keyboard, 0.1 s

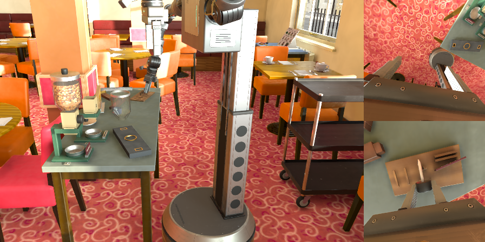R -236 616 2105, -27 96 8, 27 0 96, 35. L -87 152 980, 0 100 0, -27 0 96, 110. Base. Camera 668, 0 37 93, 100 -1 0

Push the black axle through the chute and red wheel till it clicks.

R> a2 r11 s17 x33
